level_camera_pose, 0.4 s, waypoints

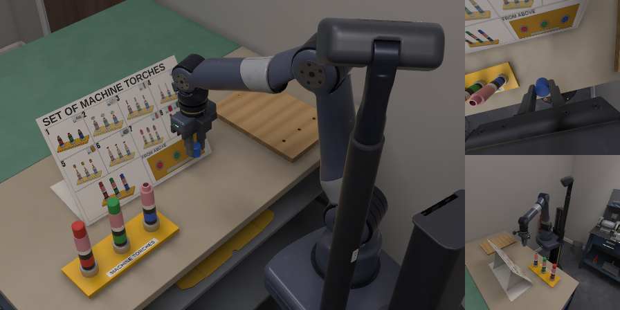R -92 968 1087, 0 100 1, 68 0 74, 27. Base. Camera 1147, 0 67 74, 100 0 0
R477742522500600501568500574027 B500500500

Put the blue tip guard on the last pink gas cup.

R456736500499600500553500585001
